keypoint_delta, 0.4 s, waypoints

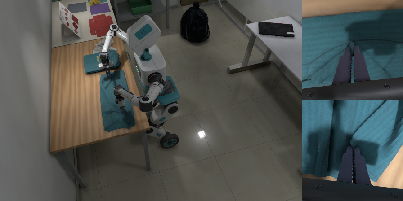R -473 1562 1670, 0 100 0, -97 0 -25, 3. L -308 1552 1250, -1 100 1, 25 1 -97, 7. Base. Camera 1580, -4 75 66, 100 5 0

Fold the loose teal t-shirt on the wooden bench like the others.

R482468515503499501495499499 L501500501499500494497500502 B499500500
